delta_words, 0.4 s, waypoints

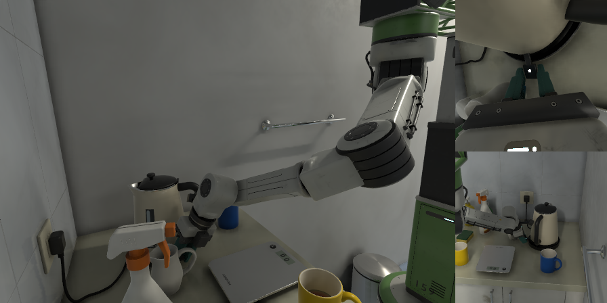R -144 411 589, -49 87 9, 71 34 62, 27. Camera 444, -1 21 98, 100 4 0

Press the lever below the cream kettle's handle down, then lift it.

R right 1 up 5 tipnear 5 tipright 4 close 5
